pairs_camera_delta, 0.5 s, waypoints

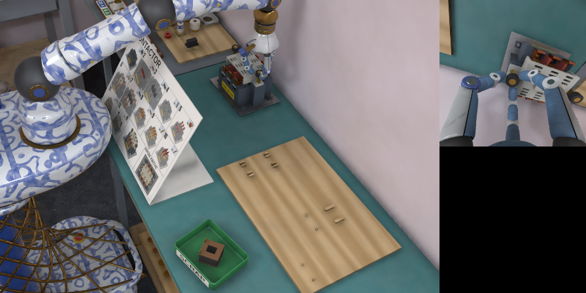R 121 -229 1619, -4 69 72, -31 -70 65, 29, tips 0 -23 147, 20 11 147, -19 11 147. Base. Camera 2006, 4 -68 -73

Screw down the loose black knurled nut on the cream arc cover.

position x=-1 y=+1 z=+0 rotation rx=+2.4 ry=-43.3 rz=-45.2 grip=+1 thumb thumb_x=+0 thumb_y=+0 thumb_z=+0 index index_x=+0 index_y=+0 index_z=+0 middle middle_x=+0 middle_y=+0 middle_z=+0 | base forward=+0 left=+0 turn_left=+0.0
